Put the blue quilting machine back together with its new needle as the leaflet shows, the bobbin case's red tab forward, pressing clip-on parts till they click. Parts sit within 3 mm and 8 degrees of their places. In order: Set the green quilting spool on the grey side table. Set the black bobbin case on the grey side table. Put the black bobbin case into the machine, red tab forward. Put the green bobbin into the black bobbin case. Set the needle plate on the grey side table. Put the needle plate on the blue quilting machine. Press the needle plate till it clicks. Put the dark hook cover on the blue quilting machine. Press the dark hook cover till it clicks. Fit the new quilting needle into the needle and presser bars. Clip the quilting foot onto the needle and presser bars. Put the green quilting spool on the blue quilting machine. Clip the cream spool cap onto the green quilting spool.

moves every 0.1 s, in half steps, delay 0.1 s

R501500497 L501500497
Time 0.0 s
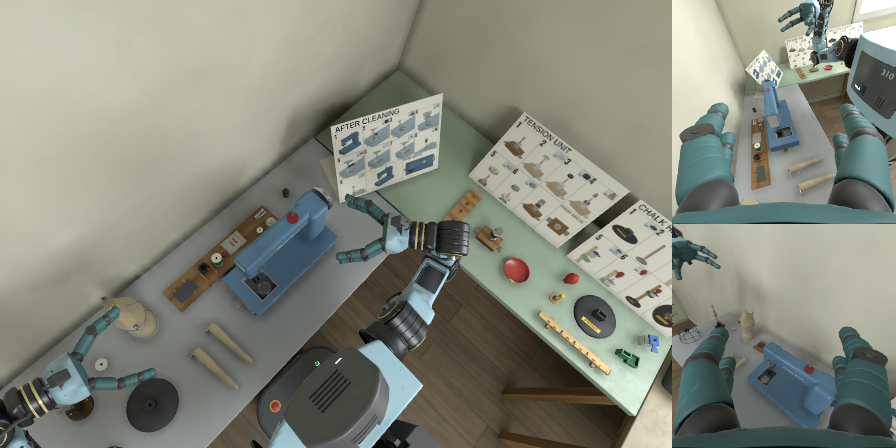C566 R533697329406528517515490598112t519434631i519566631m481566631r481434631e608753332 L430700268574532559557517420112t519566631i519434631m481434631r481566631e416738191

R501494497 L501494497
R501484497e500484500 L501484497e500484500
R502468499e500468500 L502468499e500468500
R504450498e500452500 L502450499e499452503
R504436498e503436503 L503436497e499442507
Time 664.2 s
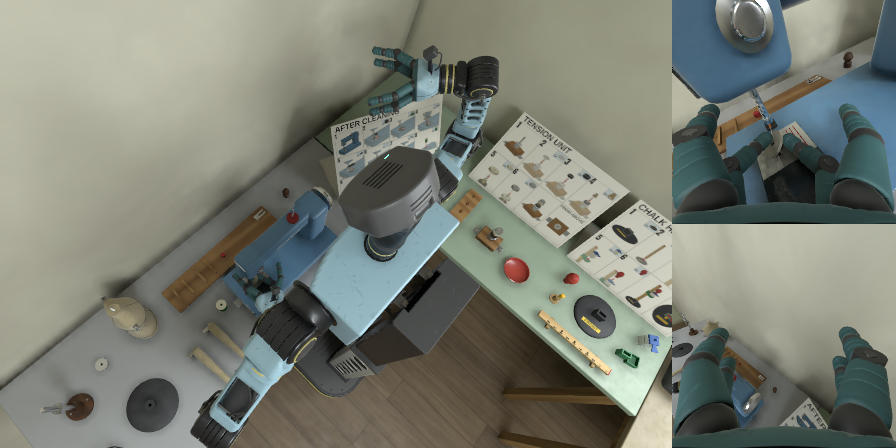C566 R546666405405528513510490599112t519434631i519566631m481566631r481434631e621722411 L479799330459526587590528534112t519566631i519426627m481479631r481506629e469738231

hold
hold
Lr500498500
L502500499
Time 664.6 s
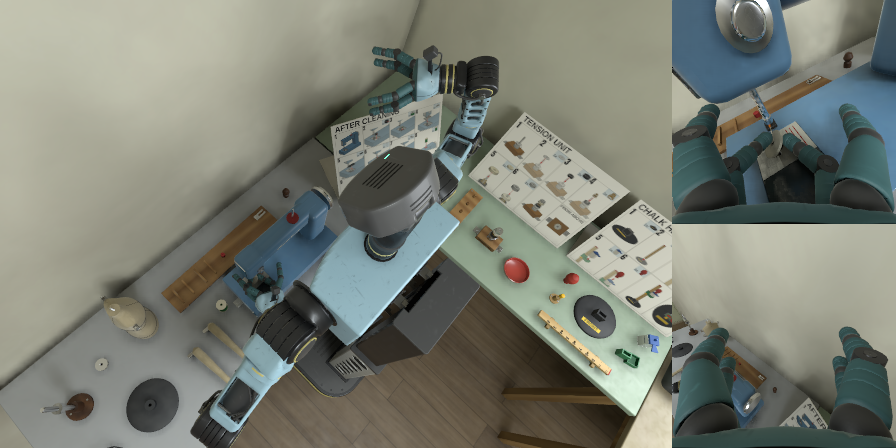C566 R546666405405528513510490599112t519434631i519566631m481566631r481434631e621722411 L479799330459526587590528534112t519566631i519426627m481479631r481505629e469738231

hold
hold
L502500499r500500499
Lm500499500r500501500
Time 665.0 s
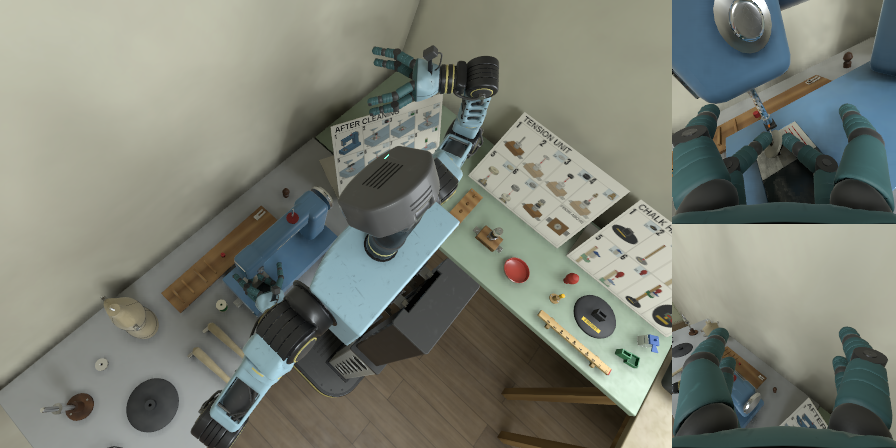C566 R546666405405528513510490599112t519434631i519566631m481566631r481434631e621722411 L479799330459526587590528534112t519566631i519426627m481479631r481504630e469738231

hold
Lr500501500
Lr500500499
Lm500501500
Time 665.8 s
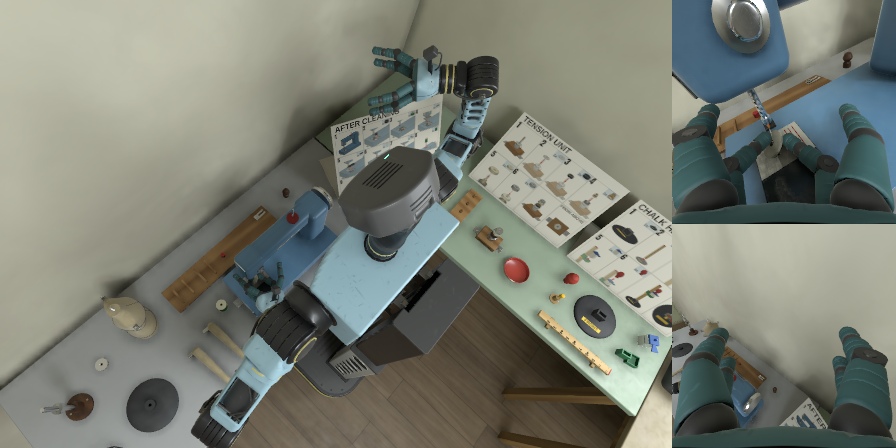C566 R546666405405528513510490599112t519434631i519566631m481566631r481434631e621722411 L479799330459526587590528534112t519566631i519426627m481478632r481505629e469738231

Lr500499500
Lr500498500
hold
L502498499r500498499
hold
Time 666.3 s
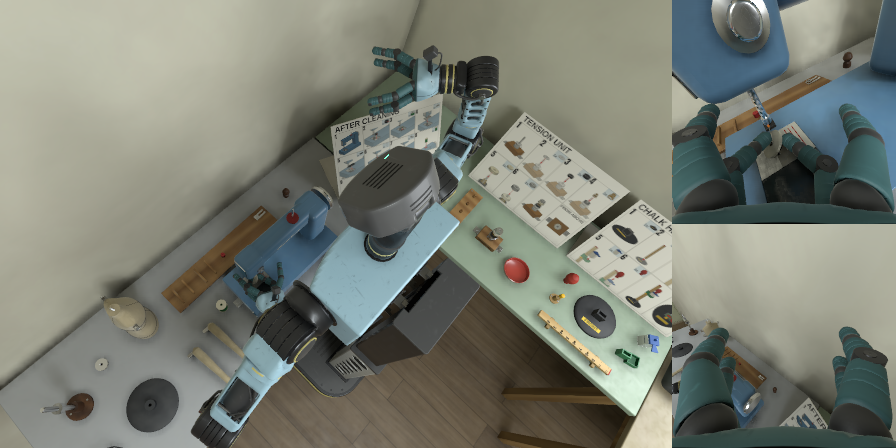C566 R546666405405528513510490599112t519434631i519566631m481566631r481434631e621722411 L479799330459526587590528534112t519566631i519426627m481478632r481504629e469738231

L504500498r500500499
L504500498
L504500498m500500499r500501500
hold
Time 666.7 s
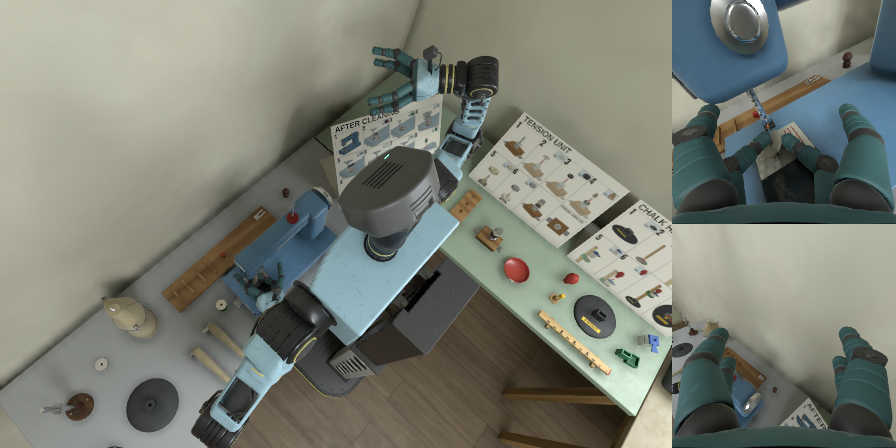C566 R546666405405528513510490599112t519434631i519566631m481566631r481434631e621722411 L480799330459526587590528534112t519566631i519426627m481478632r481505629e470738231

hold
Lm500502499r500499500
hold
Lm500502500
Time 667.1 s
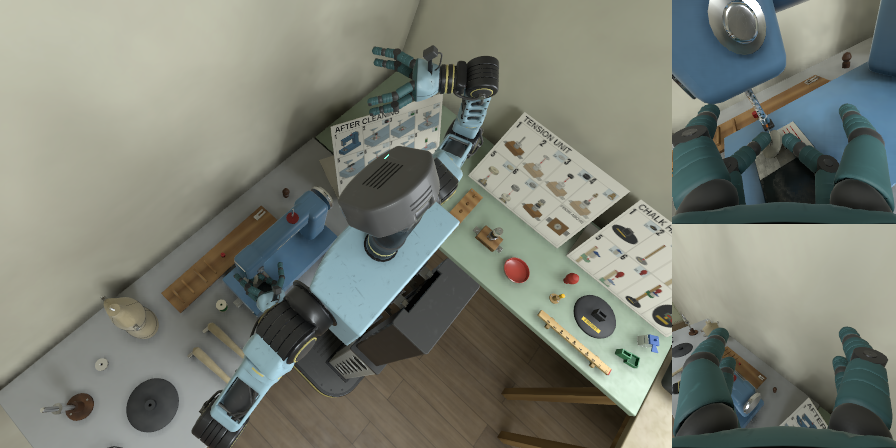C566 R546666405405528513510490599112t519434631i519566631m481566631r481434631e621722411 L480799330459526587590528534112t519566631i519426627m481478631r481505629e470738231

hold
Lr500498500
hold
Lr500498499
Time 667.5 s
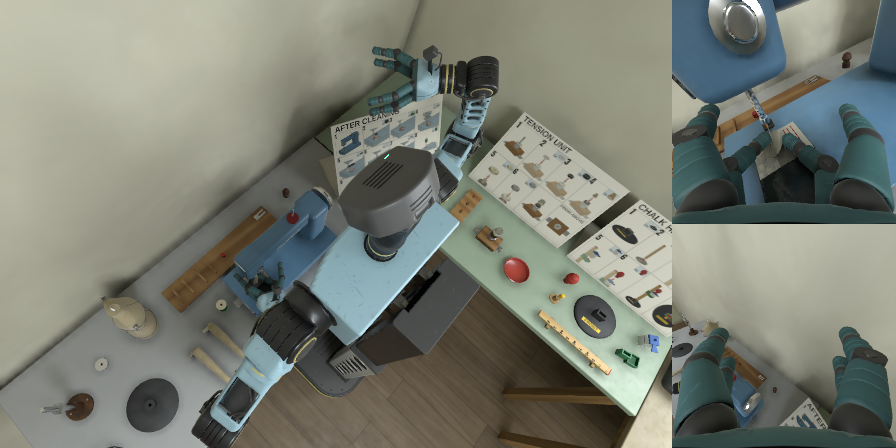C566 R546666405405528513510490599112t519434631i519566631m481566631r481434631e621722411 L480799330459526587590528534112t519566631i519426627m481478631r481505629e470738231

Lm500502500
Lr500500499
hold
Lm500503500
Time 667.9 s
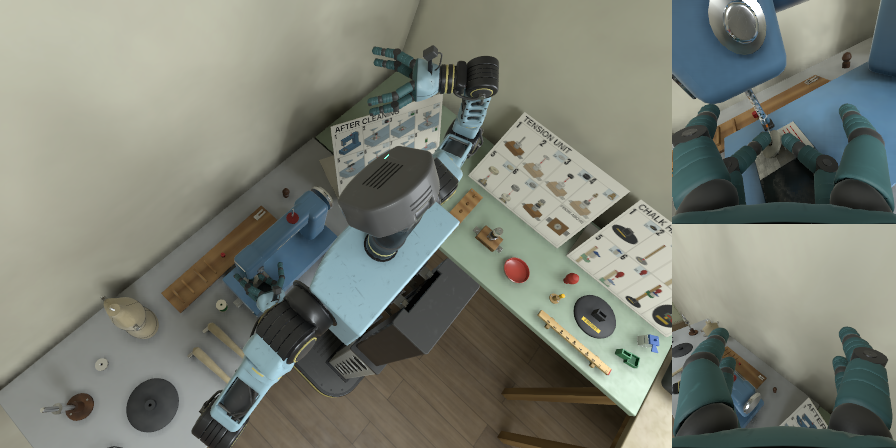C566 R546666405405528513510490599112t519434631i519566631m481566631r481434631e621722411 L480799330459526587590528534112t519566631i519426627m481478631r481505629e470738231

hold
Lr500499500
Lr500498500
Lm500501499r500499500
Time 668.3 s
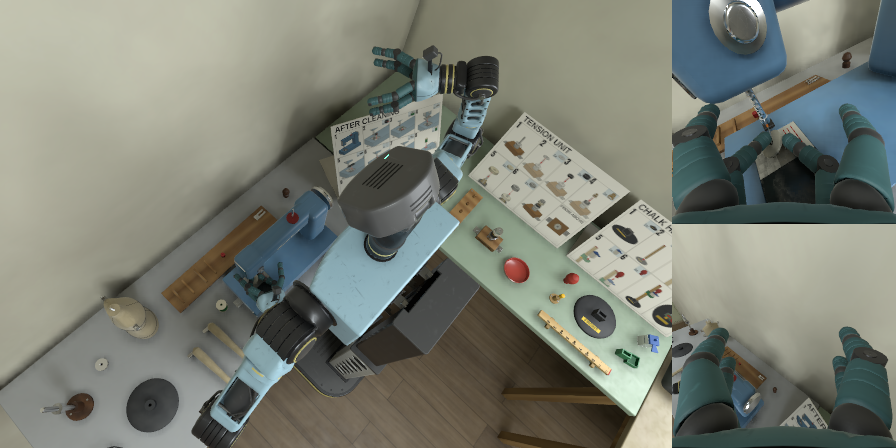C566 R546666405405528513510490599112t519434631i519566631m481566631r481434631e621722411 L480799330459526587590528534112t519566631i519426627m481478632r481505629e470738231

L502500499r500498500
L503500501
L504500500r500498499
L504500500m500503499
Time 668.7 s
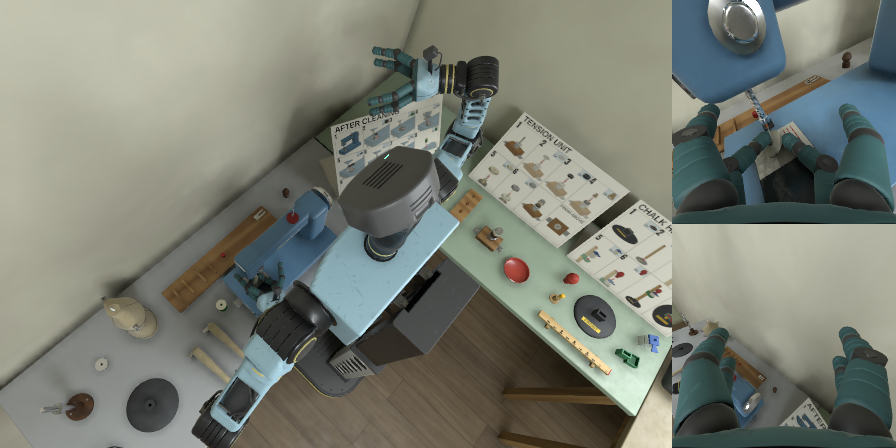C566 R546666405405528513510490599112t519434631i519566631m481566631r481434631e621722411 L480799330459526587590528534112t519566631i519426627m481477631r481505630e470739231

L504498500r500500499
hold
Lm500503500r500501500
hold
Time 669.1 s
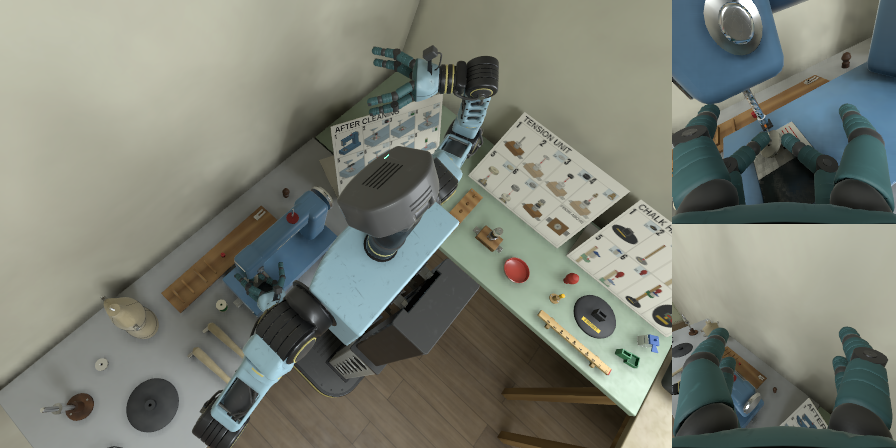C566 R546666405405528513510490599112t519434631i519566631m481566631r481434631e621722411 L480799330459526587590528534112t519566631i519426627m481476631r481504629e470739231

hold
hold
hold
Lm500502499
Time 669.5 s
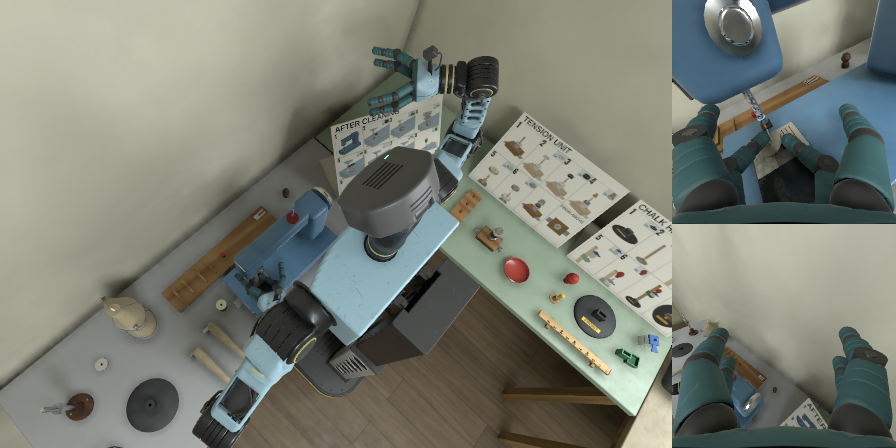C566 R546666405405528513510490599112t519434631i519566631m481566631r481434631e621722411 L480799330459526587590528534112t519566631i519426627m481476632r481505629e470739231

hold
hold
L502500499
Lm500503500
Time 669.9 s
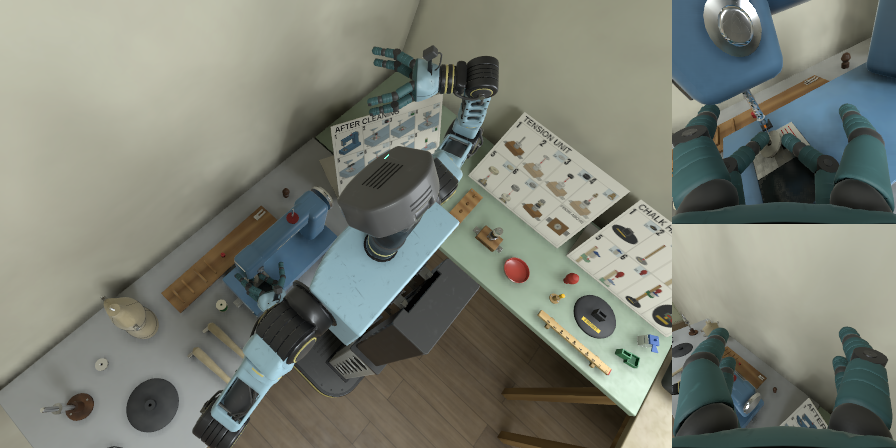C566 R546666405405528513510490599112t519434631i519566631m481566631r481434631e621722411 L480799330459526587590528534112t519566631i519426627m481475632r481505629e470739231

hold
hold
L503500501
hold
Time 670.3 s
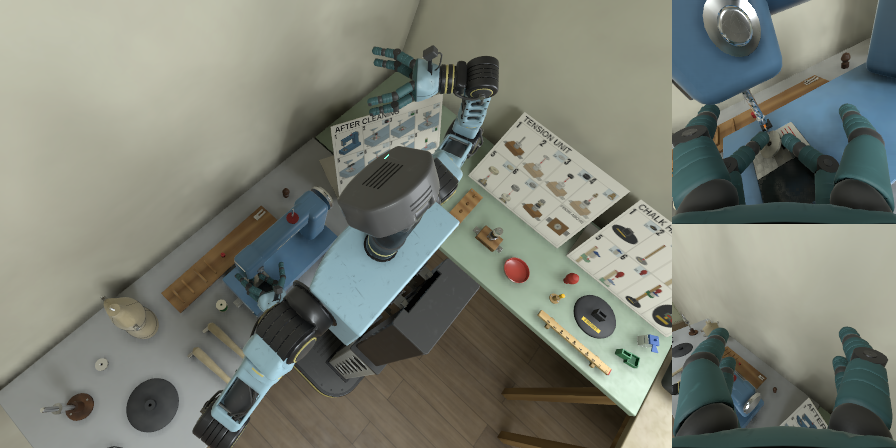C566 R546666405405528513510490599112t519434631i519566631m481566631r481434631e621722411 L481799330459526587590528534112t519566631i519426627m481475632r481505629e470739231

L503498501
L503498501m500502499
hold
L504498500
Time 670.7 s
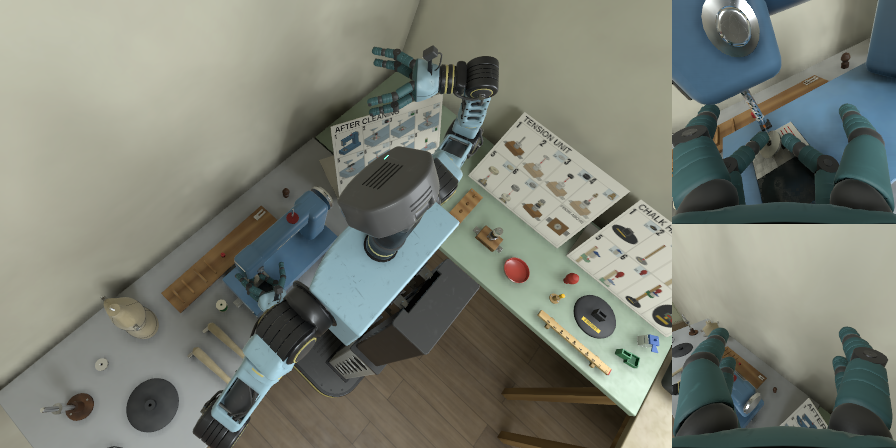C566 R546666405405528513510490599112t519434631i519566631m481566631r481434631e621722411 L481799330459526587590528534112t519566631i519426627m481474632r481505629e470739231

hold
Lm500503500
Lm500503500
hold
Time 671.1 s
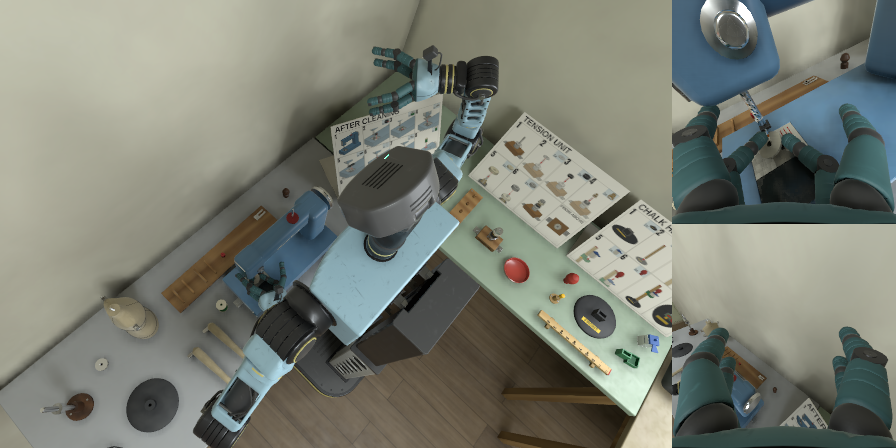C566 R546666405405528513510490599112t519434631i519566631m481566631r481434631e621722411 L481799331459526587590528534112t519566631i519426627m481473632r481505629e470739231

hold
hold
hold
Lm500502499
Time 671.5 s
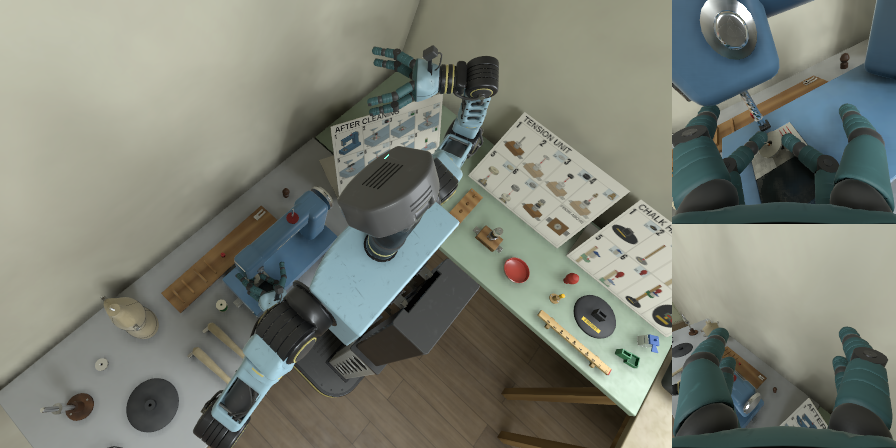C566 R546666405405528513510490599112t519434631i519566631m481566631r481434631e621722411 L481799330459526587590528534112t519566631i519426627m481473632r481505629e470739231

hold
hold
L500500500
Lm500503500
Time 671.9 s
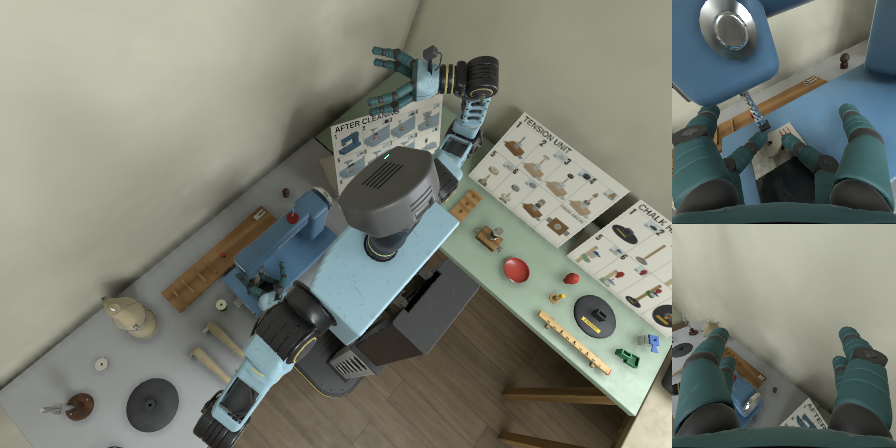C566 R546666405405528513510490599112t519434631i519566631m481566631r481434631e621722411 L481799331459526587590528534112t519566631i519426627m481473632r481505629e470739231

Li500503501m500497500r500502500
Lr500501500
Li500502501r500501500
Li500501501m500497500r500502500
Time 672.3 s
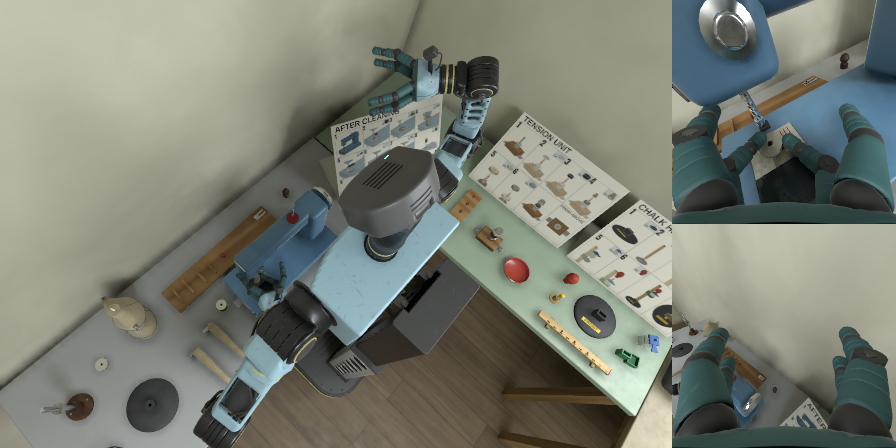C566 R546666405405528513510490599112t519434631i519566631m481566631r481434631e621722411 L481799331459526587590528534112t519566631i519429628m481471632r481506629e470739231

Li500501501
hold
Li500502501r500502500
Li500502501m500499499r500502500
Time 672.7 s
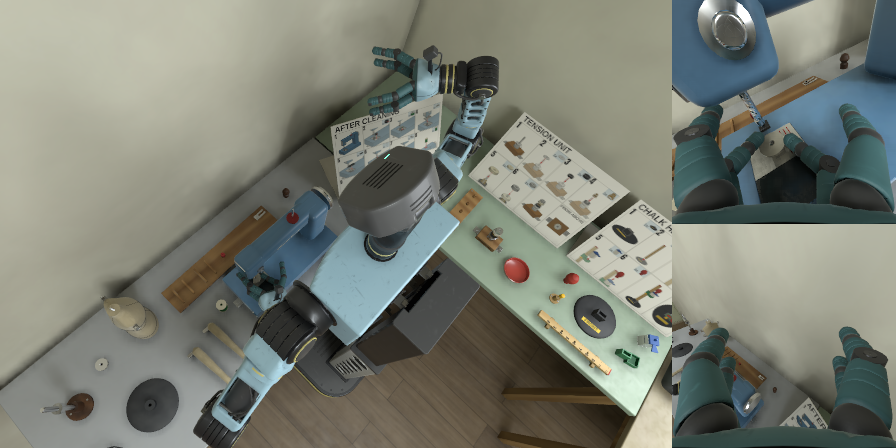C566 R546666405405528513510490599112t519434631i519566631m481566631r481434631e621722411 L481799331459526587590528534112t519566631i519430629m481469632r481508629e470739231

Li500502501
Li500502501m500499500r500503501
Li500502501m500498500
Li500502501m500498500r500503501
Li500502501
Lr500502500
Lr500502501
Lr500502500
Lr500502500
Lr500502500
Lr500502500
Lr500503500
hold
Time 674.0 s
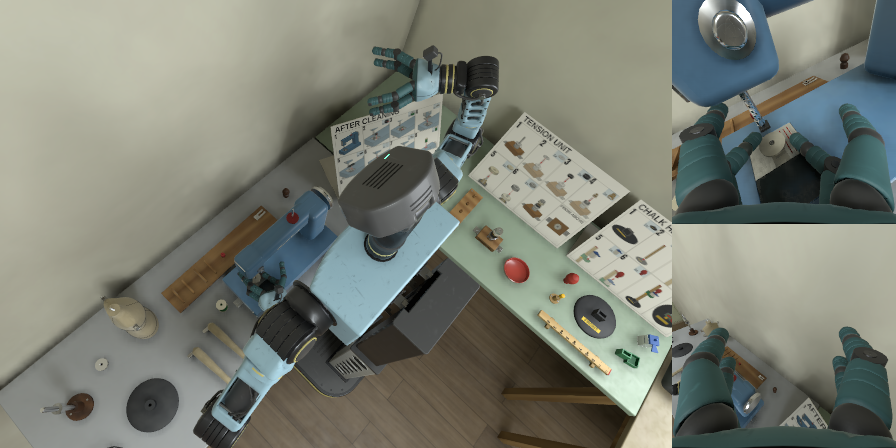C566 R546666405405528513510490599112t519434631i519566631m481566631r481434631e621722411 L481799331459526587590528534112t519566631i519434631m481466631r481515630e470739231

Lr500503501
Lr500503501
hold
Lr500505500
hold
Lr500504500
L497498497504502494500r500505500
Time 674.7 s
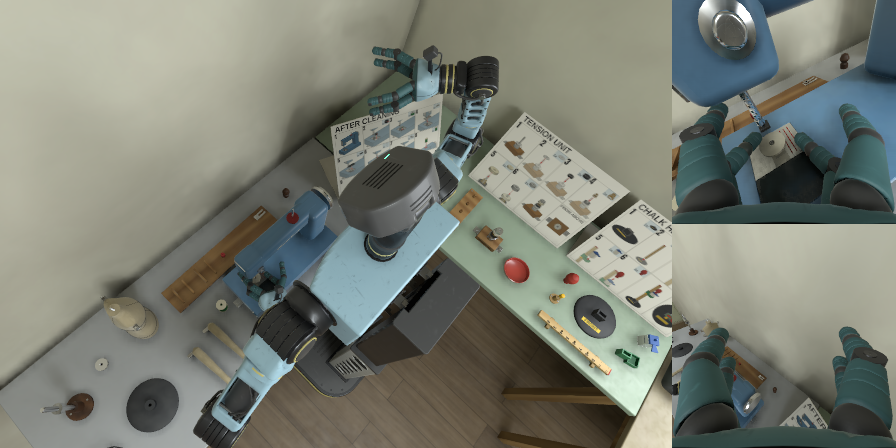C566 R546666405405528513510490599112t519434631i519566631m481566631r481434631e621722411 L481799331459526587590528534112t519566631i519434631m481466631r481521631e470739231

L491498493509504490500r500505500
L485498491513506484500r500505500
L481498490517506482500r500504500
L481498490518506480500
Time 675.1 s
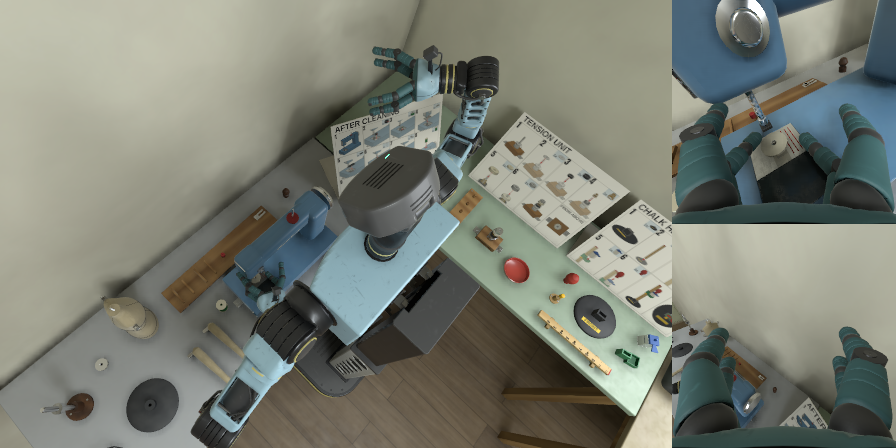C566 R546666405405528513510490599112t519434631i519566631m481566631r481434631e621722411 L480799330462524589592521533112t519566631i519434631m481466631r481527631e468737231

L481500490518506480500
L485502491517506482500
L491506493516504485500
L493510494514502488500
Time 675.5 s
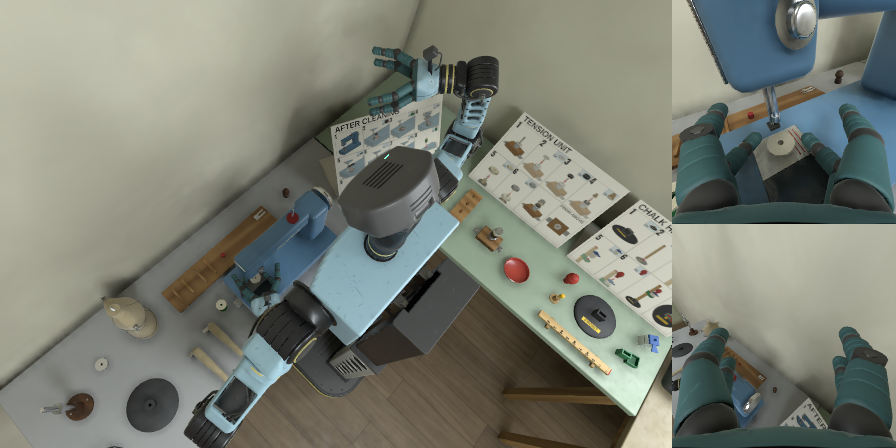C566 R546666405405528513510490599112t519434631i519566631m481566631r481434631e621722411 L477799329468519593595508531112t519566631i519434631m481466631r481528631e466735231

L496512495514500488500
L497510497511500491500
hold
hold
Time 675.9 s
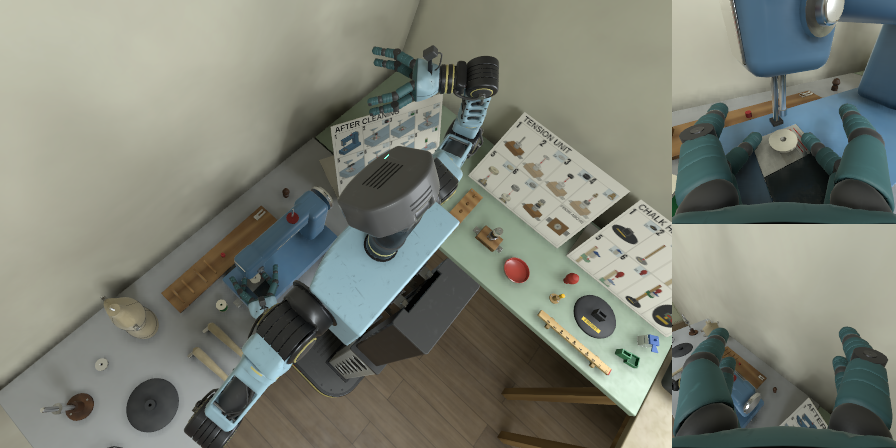C566 R546666405405528513510490599112t519434631i519566631m481566631r481434631e621722411 L476800328469514594595500531112t519566631i519434631m481466631r481528631e466737232

L501500497
hold
hold
Lm500504500r500501500
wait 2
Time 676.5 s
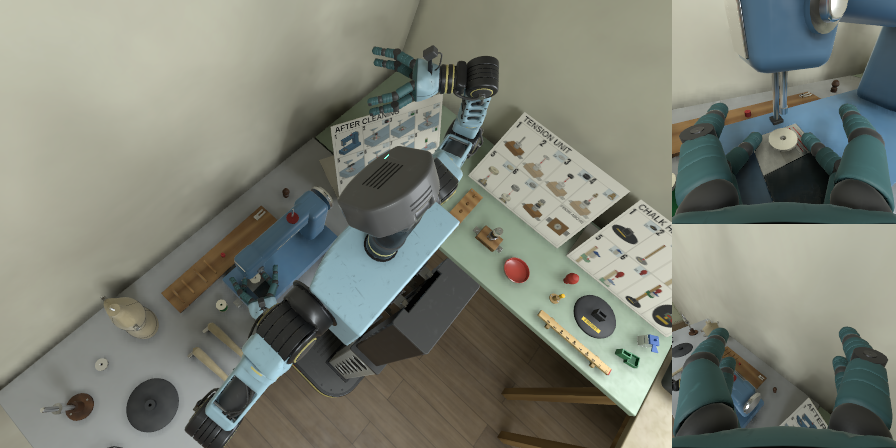C566 R546666405405528513510490599112t519434631i519566631m481566631r481434631e621722411 L476800328469514594595499531112t519566631i519434631m481467631r481529631e467737232

Lr500501500
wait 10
L500500500
L498500501
hold
hold
hold
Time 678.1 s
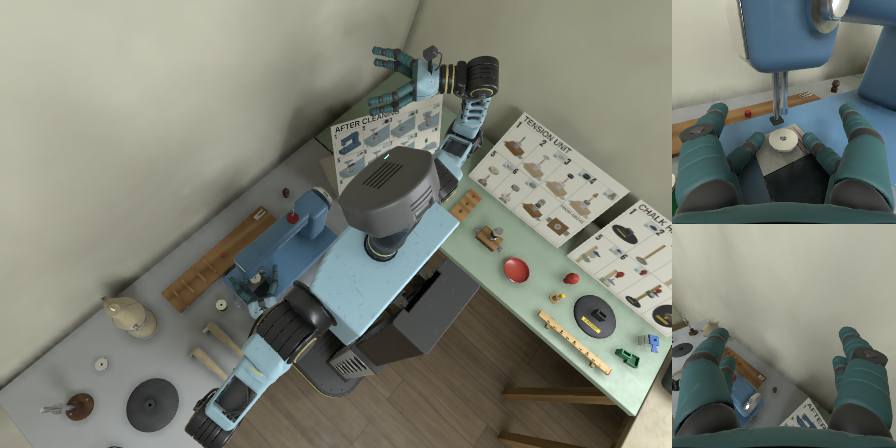C566 R546666405405528513510490599112t519434631i519566631m481566631r481434631e621722411 L476800328469514594595499531112t519566631i519434631m481470631r481529631e466737232

hold
Lm500505500r500496501
hold
Lm500505500r500495500
Lm500505500r500494500
Lm500505500r500494500
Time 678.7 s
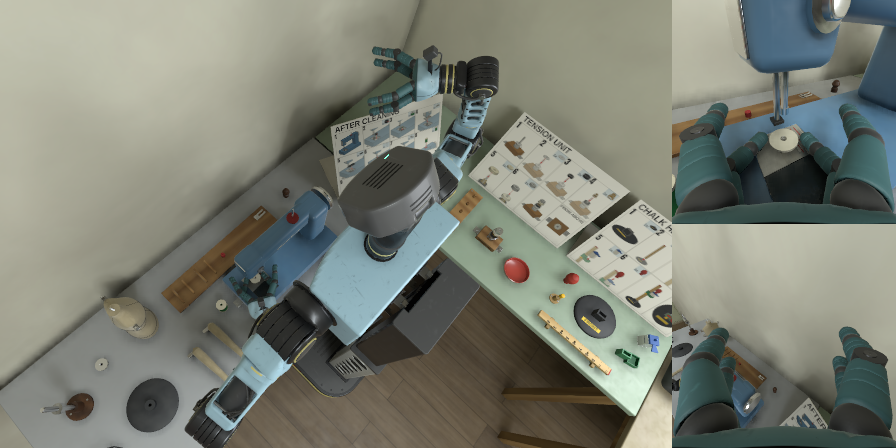C566 R546666405405528513510490599112t519434631i519566631m481566631r481434631e621722411 L476800328469514594595499531112t519566631i519434631m481474631r481526632e466737232

Lm500505500r500495500
Lm500505500r500494499
Lm500506499r500493498
Lm500507499r500492498
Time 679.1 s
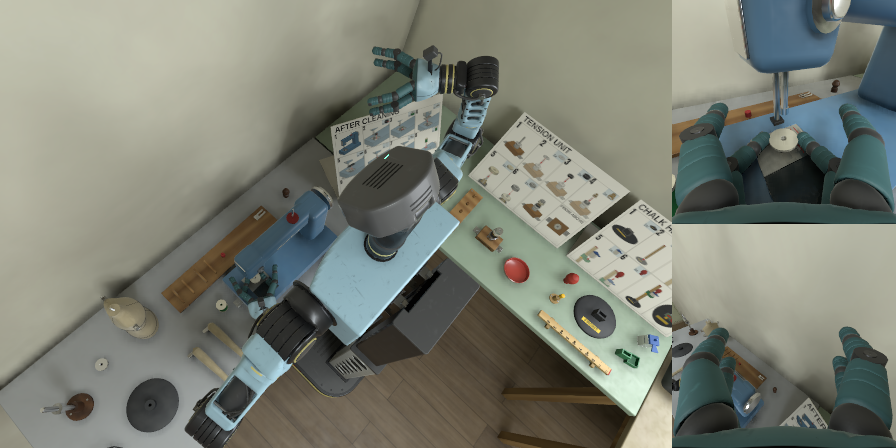C566 R546666405405528513510490599112t519434631i519566631m481566631r481434631e621722411 L476800328469514594595499531112t519566631i519434631m481477632r481523632e466737232

Lm500508498
hold
Lr500492498
hold
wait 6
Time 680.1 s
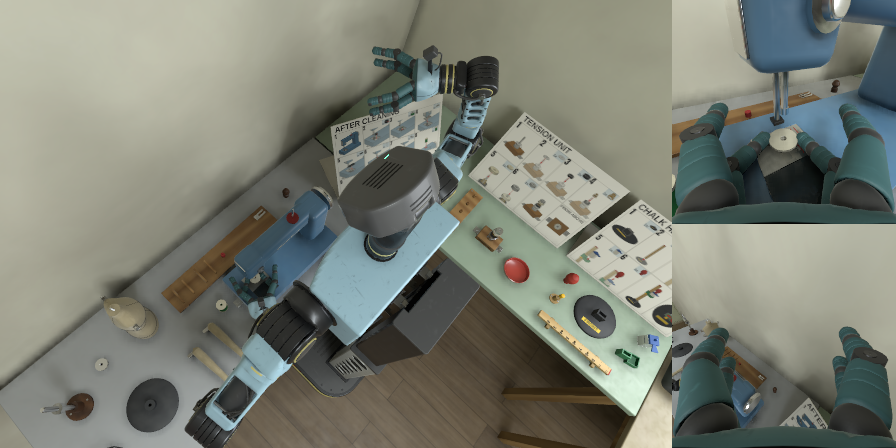C566 R546666405405528513510490599112t519434631i519566631m481566631r481434631e621722411 L476800328469514594595499531112t519566631i519434631m481477632r481522632e466737232

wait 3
L502496499
L502494499497500499500
L500490500495500498500
L500490500490500497500
L498488501486500497500
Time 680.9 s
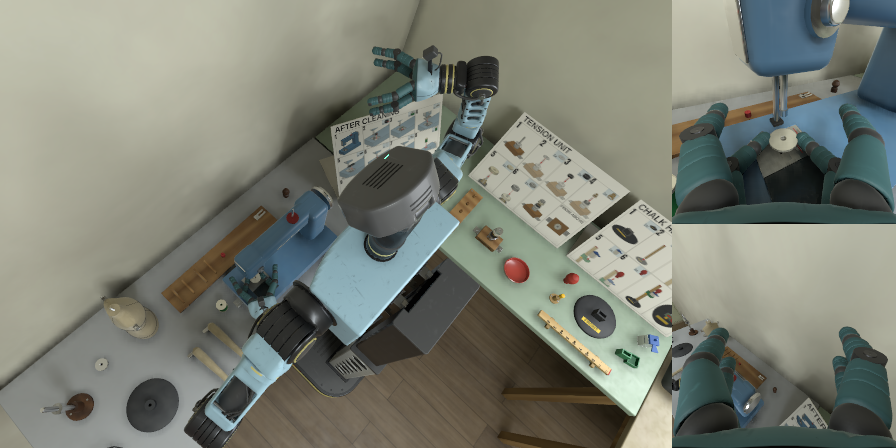C566 R546666405405528513510490599112t519434631i519566631m481566631r481434631e621722411 L476800328469515594595499531112t519566631i519434631m481477632r481522632e466736232

L498488501481500495500
L499488503478500494500
L499490503477500492500
L501490502477500492500
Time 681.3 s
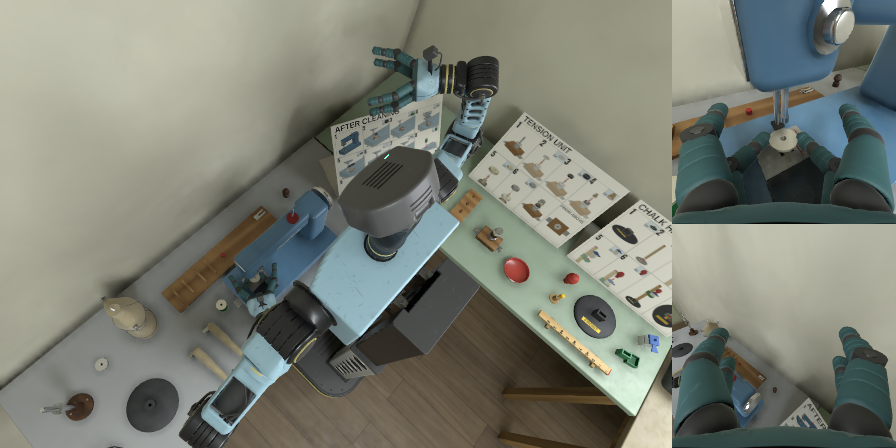C566 R546666405405528513510490599112t519434631i519566631m481566631r481434631e621722411 L476798329470525592595500531112t519566631i519434631m481477632r481522632e464732230

L501492502480500493500
L502494499487500495500
L502496495
L503494492497500499500
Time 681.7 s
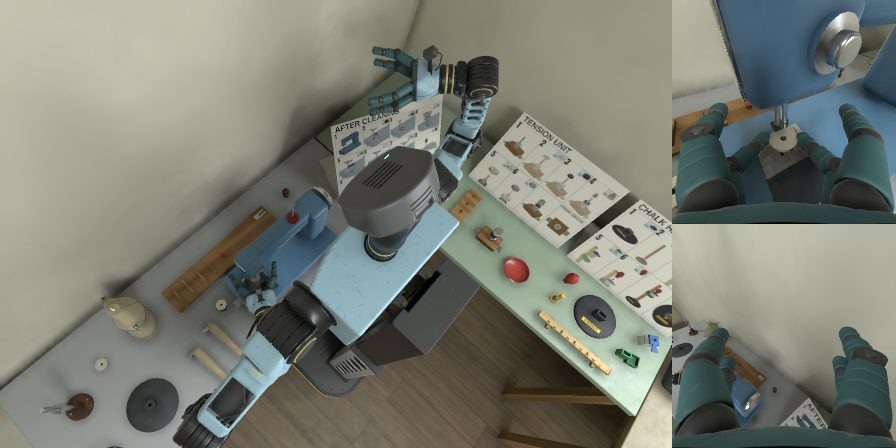C566 R546666405405528513510490599112t519434631i519566631m481566631r481434631e621722411 L476797329471537588595500531112t519566631i519434631m481477632r481522632e463729229

L504494490
L505492487
L506490483
L507488475
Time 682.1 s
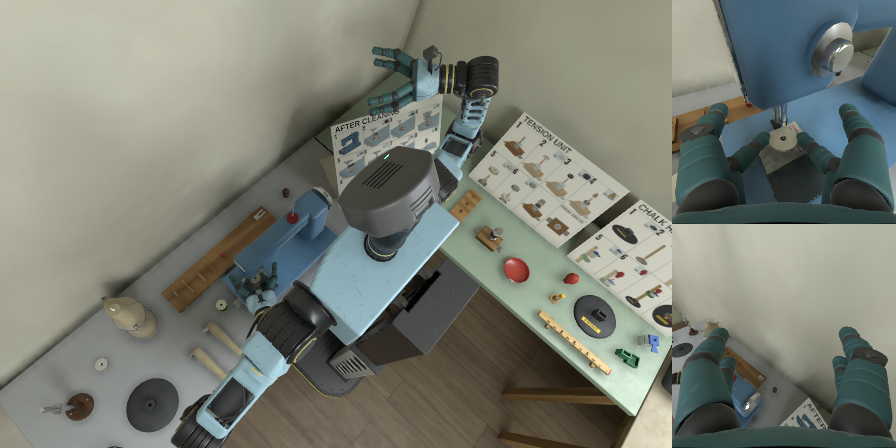C566 R546666405405528513510490599112t519434631i519566631m481566631r481434631e621722411 L476796328471537588595500532112t519566631i519434631m481477632r481522632e462728228

L509486470
L512486465
L512488465
L509492475
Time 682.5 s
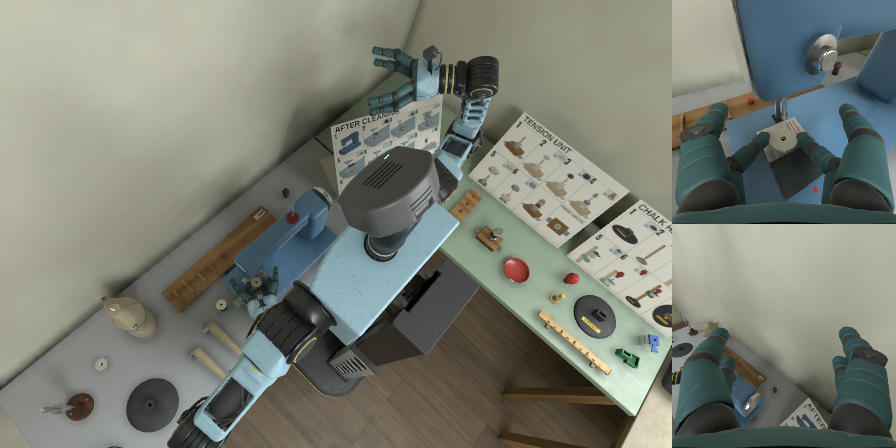C566 R546666405405528513510490599112t519434631i519566631m481566631r481434631e621722411 L478794324471537588595500531112t519566631i519434631m481477632r481522632e462724227

hold
L502498495
hold
hold
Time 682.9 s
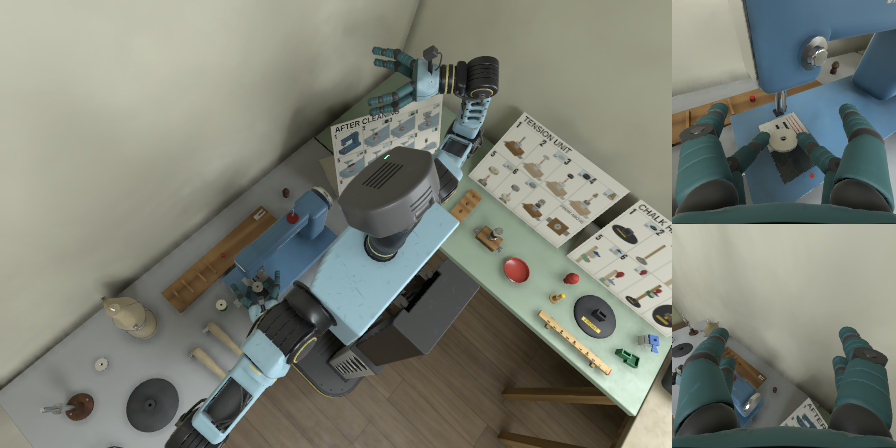C566 R546666405405528513510490599112t519434631i519566631m481566631r481434631e621722411 L479793321471537588595500532112t519566631i519434631m481477632r481522632e461722226

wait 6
L507496475500504500500
L515494453497508499500
L524496432493520499500
L528502426488530496500
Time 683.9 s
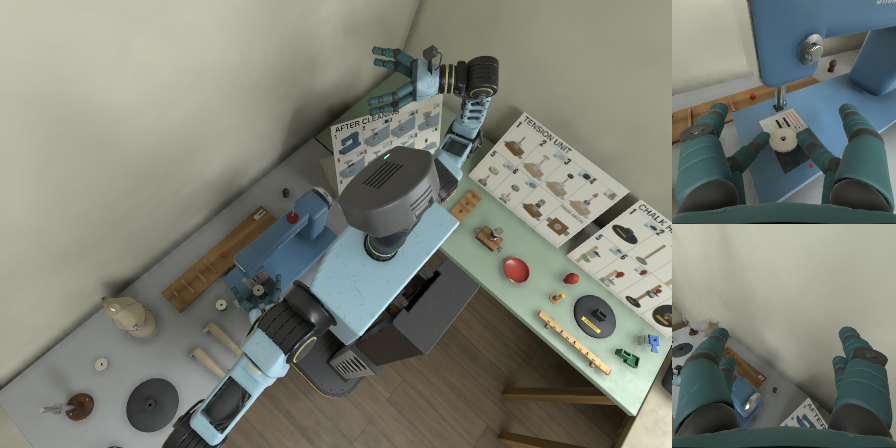C566 R546666405405528513510490599112t519434631i519566631m481566631r481434631e621722411 L480793317473538589596500529112t519566631i519434631m481477632r481522632e461720225

L528508426483540496500
L526512427480544498500
L526514431478546498500
L527516433476546499500
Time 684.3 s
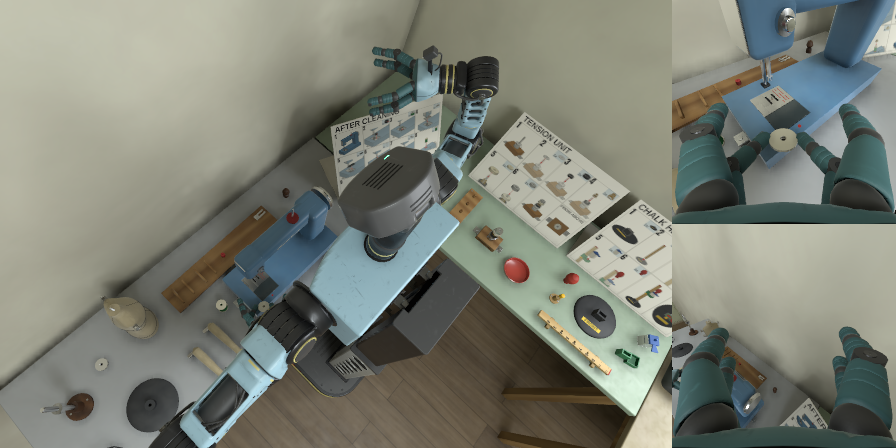C566 R546666405405528513510490599112t519434631i519566631m481566631r481434631e621722411 L485794305492546588600500509112t519566631i519434631m481477632r481522632e458709224

L526518436477546501500
L525520438475546502500
L525524445474544504500
L523526450473544507500
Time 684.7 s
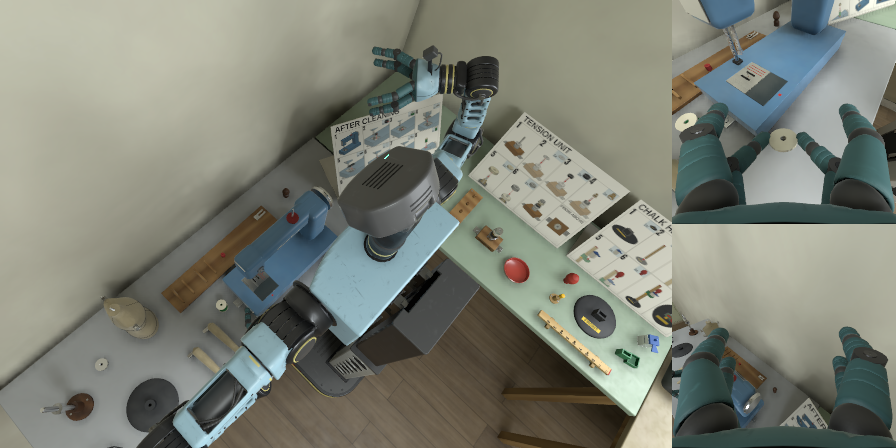C566 R546666405405528513510490599112t519434631i519566631m481566631r481434631e621722411 L490797295513557581599500484112t519566631i519434631m481477632r481522632e455700224

L521526457471542508500
L520526464471542509500
L518526471470542512500
L517526478473540513500
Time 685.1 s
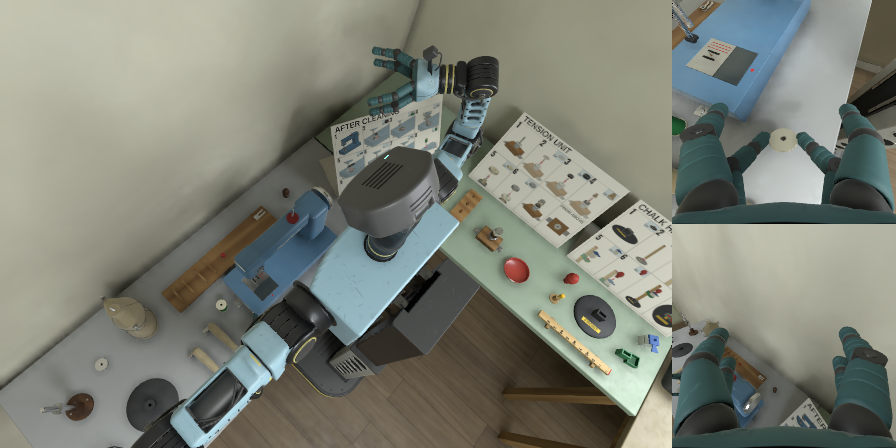C566 R546666405405528513510490599112t519434631i519566631m481566631r481434631e621722411 L494802287529571564591500459112t519566631i519434631m481477632r481522632e454696225

L512522487477532512500
L512514493484524509500
Re500502500 L512508497489518505500e514508488
Re502500499 L510506498491514504500e518510482
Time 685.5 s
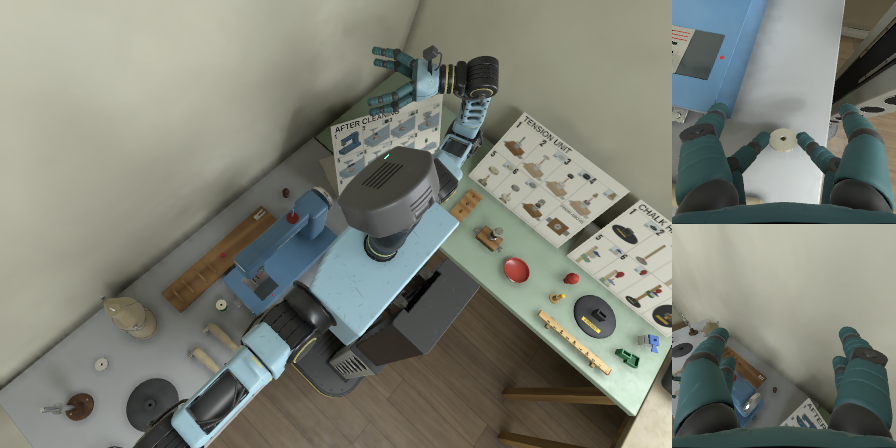C566 R546666405405528513510490599112t519434631i519566631m481566631r481434631e621722411 L495805285533579552584500446112t519566631i519434631m481477632r481522632e454696225

Re500500500 L507508501490512506500e519512484
L504508500490512508500
L507510506487516512500
L510514509483524516500
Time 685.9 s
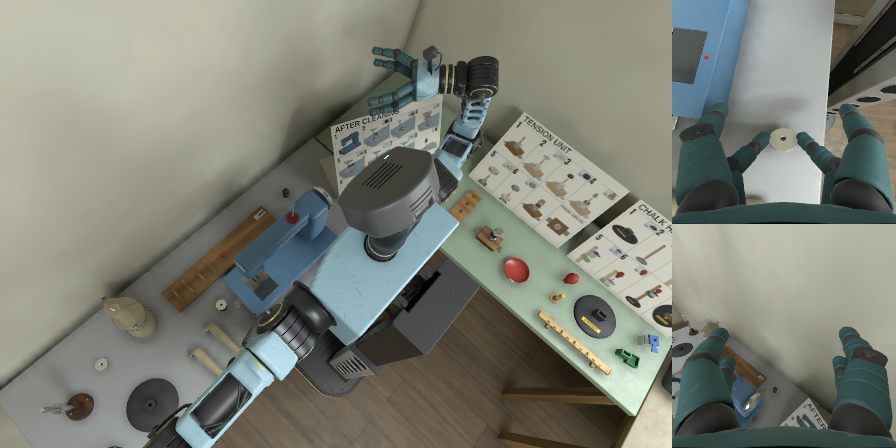C566 R546666405405528513510490599112t519434631i519566631m481566631r481434631e621722411 L497807285535582545580499440112t519566631i519434631m481477632r481522632e456698223

L510516515480532519500
L510516520477536522500
L510512524477538524500
L509510527478538526500
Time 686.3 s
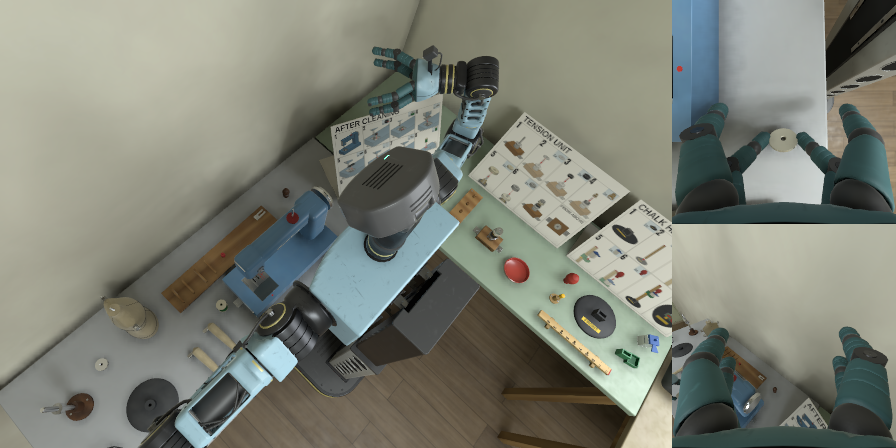C566 R546666405405528513510490599112t519434631i519566631m481566631r481434631e621722411 L498809287532590530569499428112t519566631i519434631m481477632r481522632e455703225

L509508527479538528500
L508506525482538529500
L507504523482538529500
L506502519482536531500
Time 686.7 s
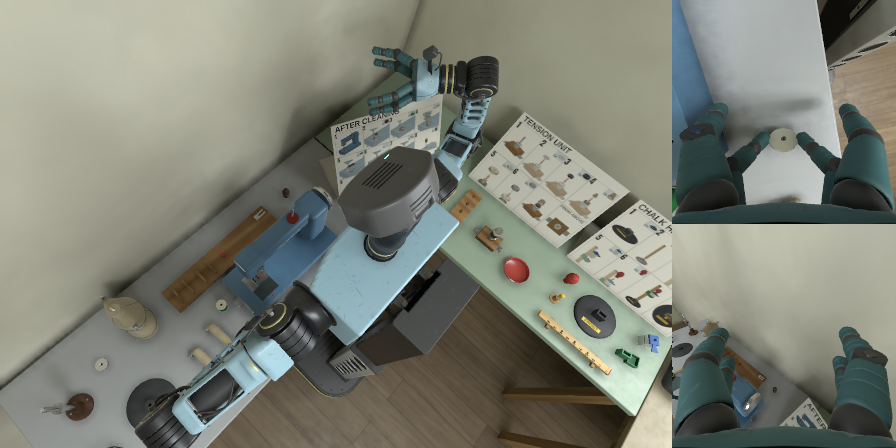C566 R546666405405528513510490599112t519434631i519566631m481566631r481434631e621722411 L499811291521597512550500413112t519566631i519434631m481477632r481522632e450714234

L507502517485536532500
L505500513486536534500
L505500511488536535500
L503500507490536534500e497556568
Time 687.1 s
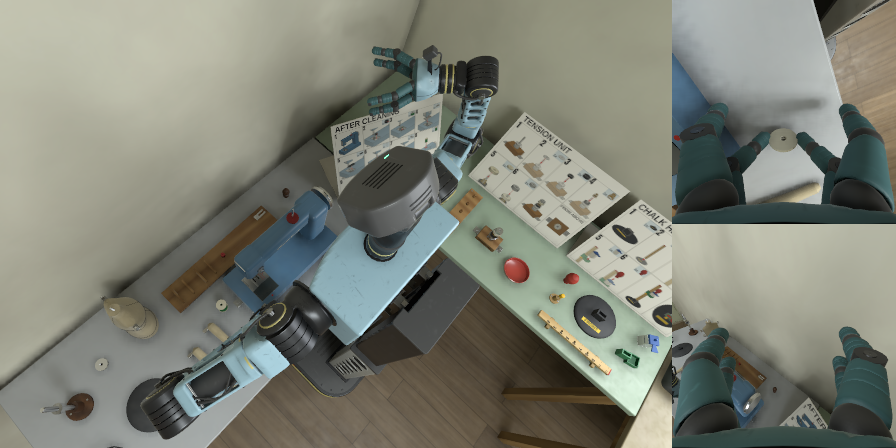C566 R546666405405528513510490599112t519434631i519566631m481566631r481434631e621722411 L500811293505600501532500405112t519566631i519434631m481477632r481522632e448724244

L502500506491536536500e501554562
L501500502493536535500
L500498500494534537500
L498498496495534536500
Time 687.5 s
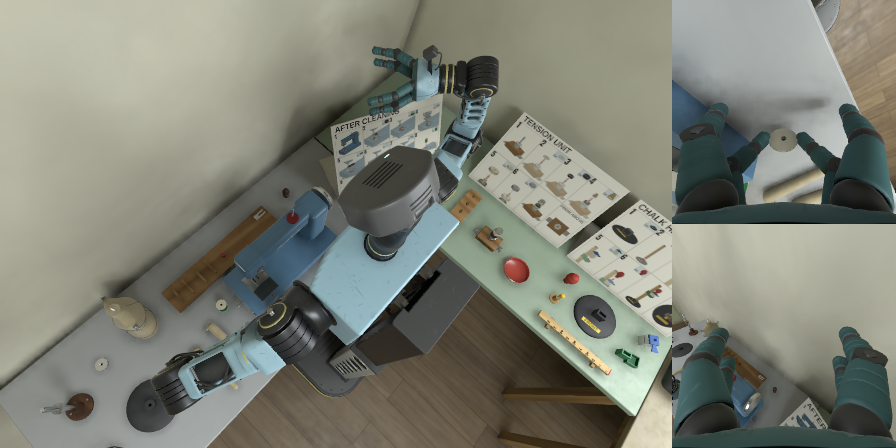C566 R546666405405528513510490599112t519434631i519566631m481566631r481434631e620722411 L499811294485599498512500401112t519566631i519434631m481477632r481522632e449732253

L498498494498534538500
L497496493501534539500
L498496490502534538500
L497496488504532535500
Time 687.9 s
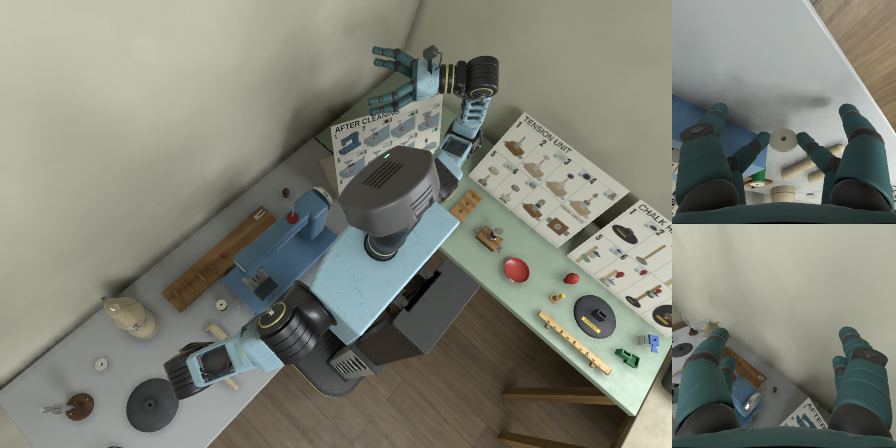C566 R546666405405528513510490599112t519434631i519566631m481566631r481434631e620722411 L498811293468595501496500400112t519566631i519434631m481477632r481522632e451738257

L497496488505530533500e523530510
L495498489505524528500e524524495
L498498490504518520500e521518487
Le513510488
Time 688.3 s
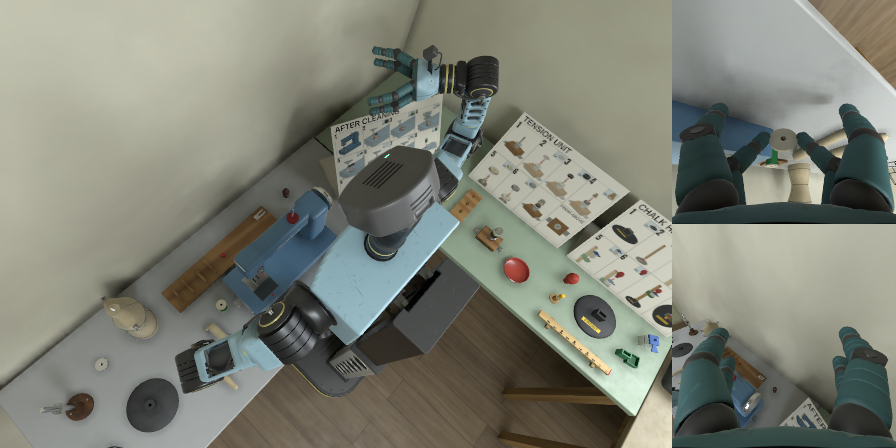C566 R546666405405528512510490599112t519434631i519566631m481566631r481434631e620722411 L497810292453588510480500402112t519566631i519434631m481477632r481522632e454742260

hold
L499500498
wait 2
Lt500509496i500493497m500505499r500497499
Lt500513493i500492496m500508498r500495499
